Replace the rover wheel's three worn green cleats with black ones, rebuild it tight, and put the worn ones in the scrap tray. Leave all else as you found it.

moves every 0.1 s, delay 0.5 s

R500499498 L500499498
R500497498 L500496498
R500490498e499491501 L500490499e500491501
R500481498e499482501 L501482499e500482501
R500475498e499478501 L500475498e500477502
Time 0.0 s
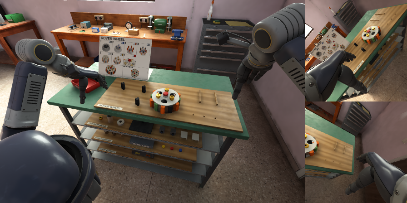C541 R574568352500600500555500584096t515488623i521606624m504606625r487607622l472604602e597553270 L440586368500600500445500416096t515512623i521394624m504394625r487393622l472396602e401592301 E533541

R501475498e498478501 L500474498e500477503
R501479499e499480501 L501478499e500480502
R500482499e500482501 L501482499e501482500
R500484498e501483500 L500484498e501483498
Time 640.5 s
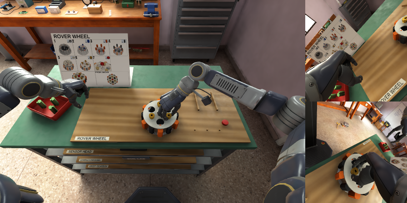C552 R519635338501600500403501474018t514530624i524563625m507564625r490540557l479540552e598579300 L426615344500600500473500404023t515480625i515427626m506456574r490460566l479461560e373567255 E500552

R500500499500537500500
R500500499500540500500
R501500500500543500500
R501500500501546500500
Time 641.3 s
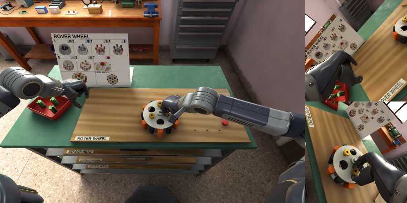C552 R518635338500600499445501583018t514530624i523563625m506564625r490543555l478542551e608581289 L427615344500600500473500404023t515480625i515427626m507456574r490460566l479461560e373567255 E500552

R501500499500525499500t501502500i501500500m500499500
R501499499500496499500t501499500i500502500m500502500
R502500499499468499500t501498500i499504500m500503500e531488491
R502500499499449499500t501497500i499505500m500504500
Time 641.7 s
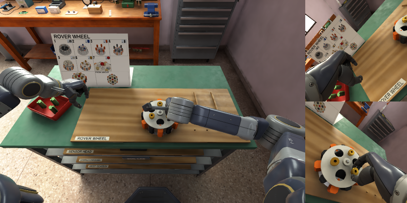C552 R518635338499600500521501598019t514529624i523563625m506564624r490543555l478542551e593595296 L426615344500600500473500404023t515480625i515427626m507456574r490460566l479461560e373567256 E500552

R502500498500443499500e553475476
R501500498500444500500t499499499m500501500
R501500498499449501500r500498502l500499502e536468482
R501500499499454501500t500499500i501501500r500499504l500499503
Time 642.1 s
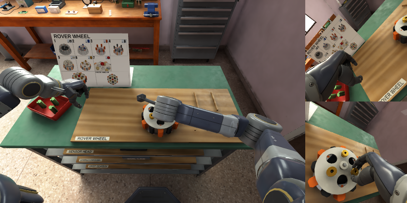C552 R518635338499600500541500591022t514528625i524564625m506565625r490543555l478542551e582599300 L427615344500600500473500404023t515480625i515427626m507456574r490460566l479461560e374567255 E500552

R501499500500458501500m501501500r500498507l501498506
R501499500500461501500l501499504
R501499500500464501500r500499503e501479507
R501499500500464501500r500500502l500500502
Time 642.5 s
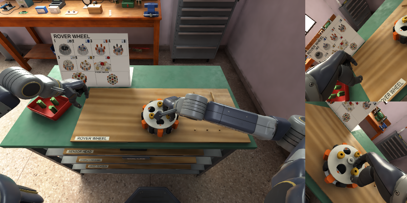C552 R518635338501600499460501592028t514525624i523568625m506568625r490543556l478542551e602589292 L426615344500600500473500404023t515480625i515427626m507456574r490460566l479461560e373567255 E500552

R500499500500462501500m500501501r500500502e488514509
R499499499500460501500r500500502e481529510
R499500499500455500500r500500502l500500501
R500500499500448500500
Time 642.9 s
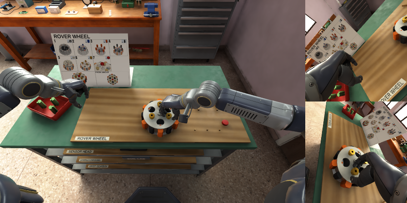C552 R519635338501600499414502551030t514524624i524569625m506569625r490541562l478540556e610576290 L427615344500600500473500404023t515480625i515427626m507456574r490460566l479461560e373567255 E500552

R500500499499444500500l501500501
R500500499499442500500t501502500m500499500l501499501e453486537
R500499499500442499500t501506500i500496500m500494500e451477535
R500498499501443499500
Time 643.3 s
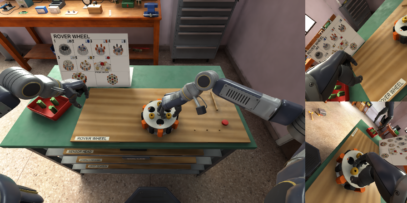C552 R519635338501600500400501495030t514524625i524569625m506569625r490541564l478540558e605579293 L426615344500600500473500404023t515480625i515427626m507456574r490460566l479461560e373567255 E500552

R500499499500456500500t500505500i500495500m500494500
R501499499500478499500t499500500i500495500m500499500e479492509
R502500499501508499500t499503499i499500500m500499499
R502500499501538499500t500508498i499498499m500497498r500500499l500500499e530508487
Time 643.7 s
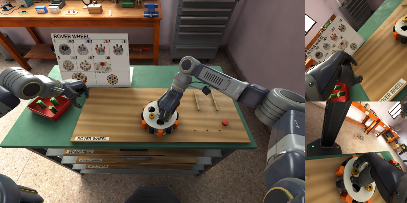C552 R519635338500600500438500421029t515525625i524569625m506569626r490541566l479539559e589578307 L427615344500600500473500404023t515480625i515427626m507456574r490460566l479461560e373567255 E500552

R503500499500554500500t502513497i499496499m500494498r500500497l500500497
R502500499500558500500t503514496i499495498m500493497l501500497e548513471
R501500499500559500500t503514496i499494498r500500497
R501499499500559500500m499492497r500500497l501501497e544506464
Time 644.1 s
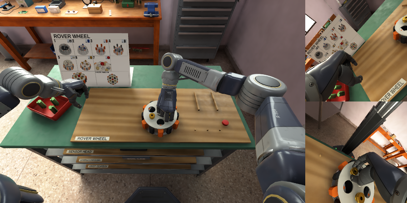C552 R518635338500600500483500402022t515527625i524564626m506564626r490541566l479539559e574573315 L427615344500600500473500404023t515480625i515427626m507456574r490460566l479461560e374566255 E500552

R501499498500555501500
R501499498500547501500t503513497m499493498r500500497e527494475
R500499498501542501500r500500497l500500498
R500499498501539500500e512494488
